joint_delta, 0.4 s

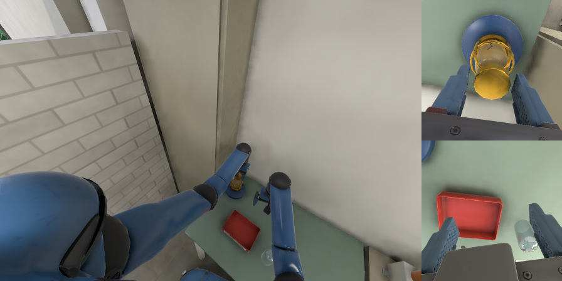R joints -14 15 100 0 -115 14, 499 -110 197, 0 0 -100, 0 -100 0, 94. L joints -15 41 53 0 -94 2, 643 60 170, 0 -1 -100, 23 97 -1, 56. Torso joints 845. Base. Camera 108 30 927, 69 27 -68, 36 -93 0

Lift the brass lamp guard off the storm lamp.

L498500500494500317460 B500500500
